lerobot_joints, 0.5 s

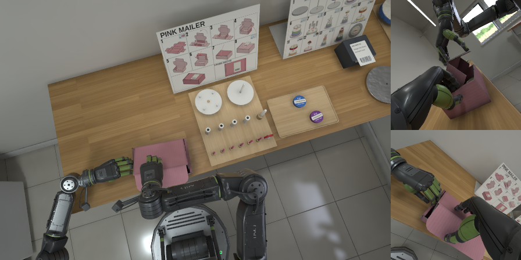R joints 107 14 -82 103 76 -96 85, 439 34 161, -7 1 -100, 100 4 -7, 76, tips 16 7 126, 20 92 128, 4 102 125, -13 99 121, -28 99 105. L joints 52 51 -48 90 140 -60 -73, 484 125 77, 7 -69 -72, -5 72 -69, 16, tips 15 -31 124, 21 -62 125, 5 -62 125, -12 -62 121, -28 -64 109. Torso joints 322. Base. Camera 376 -121 1050, 22 -4 -97, -21 -98 0
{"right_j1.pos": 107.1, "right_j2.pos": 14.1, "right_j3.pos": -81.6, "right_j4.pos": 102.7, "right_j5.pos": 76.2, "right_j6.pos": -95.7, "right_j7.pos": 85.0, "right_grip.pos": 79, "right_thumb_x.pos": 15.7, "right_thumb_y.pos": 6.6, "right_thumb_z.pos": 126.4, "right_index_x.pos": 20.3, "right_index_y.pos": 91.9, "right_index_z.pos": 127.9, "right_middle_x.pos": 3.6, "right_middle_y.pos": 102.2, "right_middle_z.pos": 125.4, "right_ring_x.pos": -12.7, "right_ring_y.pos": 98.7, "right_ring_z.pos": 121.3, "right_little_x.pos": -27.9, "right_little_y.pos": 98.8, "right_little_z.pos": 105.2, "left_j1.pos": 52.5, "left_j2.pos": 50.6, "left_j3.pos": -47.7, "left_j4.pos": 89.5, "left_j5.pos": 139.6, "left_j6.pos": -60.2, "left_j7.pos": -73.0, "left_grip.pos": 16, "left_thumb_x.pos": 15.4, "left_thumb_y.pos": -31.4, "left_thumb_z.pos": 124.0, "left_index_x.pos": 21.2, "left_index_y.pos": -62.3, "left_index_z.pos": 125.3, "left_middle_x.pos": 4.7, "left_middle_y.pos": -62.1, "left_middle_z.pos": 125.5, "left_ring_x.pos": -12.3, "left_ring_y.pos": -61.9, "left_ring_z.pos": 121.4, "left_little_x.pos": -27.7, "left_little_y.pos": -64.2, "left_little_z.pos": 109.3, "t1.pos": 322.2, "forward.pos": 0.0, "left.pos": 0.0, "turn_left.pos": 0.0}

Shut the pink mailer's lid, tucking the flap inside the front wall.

{"right_j1.pos": 107.0, "right_j2.pos": 13.6, "right_j3.pos": -82.4, "right_j4.pos": 103.2, "right_j5.pos": 74.3, "right_j6.pos": -95.2, "right_j7.pos": 85.8, "right_grip.pos": 80, "right_thumb_x.pos": 14.8, "right_thumb_y.pos": 5.1, "right_thumb_z.pos": 125.5, "right_index_x.pos": 20.9, "right_index_y.pos": 95.5, "right_index_z.pos": 126.5, "right_middle_x.pos": 3.6, "right_middle_y.pos": 101.5, "right_middle_z.pos": 125.1, "right_ring_x.pos": -12.7, "right_ring_y.pos": 97.4, "right_ring_z.pos": 121.3, "right_little_x.pos": -27.9, "right_little_y.pos": 98.5, "right_little_z.pos": 105.4, "left_j1.pos": 52.3, "left_j2.pos": 50.4, "left_j3.pos": -48.7, "left_j4.pos": 89.3, "left_j5.pos": 138.6, "left_j6.pos": -60.3, "left_j7.pos": -72.5, "left_grip.pos": 1, "left_thumb_x.pos": 15.5, "left_thumb_y.pos": -31.3, "left_thumb_z.pos": 124.0, "left_index_x.pos": 21.2, "left_index_y.pos": -62.2, "left_index_z.pos": 125.3, "left_middle_x.pos": 4.6, "left_middle_y.pos": -47.7, "left_middle_z.pos": 119.7, "left_ring_x.pos": -12.3, "left_ring_y.pos": -63.0, "left_ring_z.pos": 121.5, "left_little_x.pos": -27.7, "left_little_y.pos": -64.2, "left_little_z.pos": 109.3, "t1.pos": 321.9, "forward.pos": -0.1, "left.pos": 0.1, "turn_left.pos": 0.0}
